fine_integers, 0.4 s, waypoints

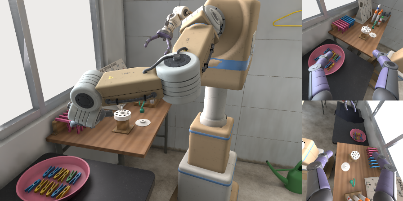R 357 -111 439, 11 81 -57, 96 7 29, 104, tips 0 -61 146, 0 60 147. L 331 470 288, 53 -67 -52, -72 -68 14, 105, tips 0 61 146, 0 -60 147. Base. Camera -161 1009 648, 41 -83 -38, -90 -44 -1
35718,-11098,43909,-15202,-18995,-10849,10447,0,-6108,14628,0,5999,14697,33097,46993,28840,22212,-8501,11429,10494,0,6107,14640,0,-6047,14692,0,0,0

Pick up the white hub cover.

36844,-10639,33365,-19090,-15653,-11032,7775,0,-5051,14627,0,4199,14686,36231,42768,20219,22687,-14056,10110,7833,0,5029,14645,0,-4216,14690,12,91,-1
